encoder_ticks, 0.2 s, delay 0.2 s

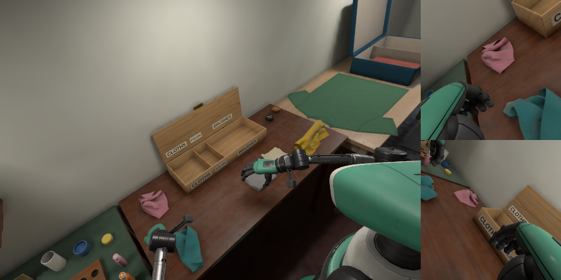R joints 42 56 -44 127 42 -50 27, 498 -91 934, 29 20 -94, 76 54 35, 79, tips 15 -1 124, 21 94 125, 4 94 125, -13 95 122, -28 95 107. L joints 96 73 -97 106 62 -54 46, 552 328 903, -1 0 -100, -100 -5 1, 66, tips 15 -8 125, 21 -88 125, 4 -90 125, -13 -90 122, -28 -91 109. Torso joints 237. Base. Camera 97 329 1692, 65 -40 -65, -62 -77 -15
2528,2684,1548,3493,2526,1483,2352,79,15,-1,124,21,94,125,4,94,125,-13,95,122,-28,95,107,3140,2879,943,3255,2748,1436,2575,66,15,-8,125,21,-88,125,4,-90,125,-13,-90,122,-28,-91,109,237,0,0,2048

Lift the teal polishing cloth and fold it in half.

2528,2684,1548,3493,2526,1483,2352,80,15,0,124,21,94,125,4,94,125,-13,95,122,-27,95,107,3094,2797,939,3132,2739,1516,2544,55,15,-13,125,21,-83,125,4,-85,125,-13,-85,122,-28,-88,110,237,0,0,2048
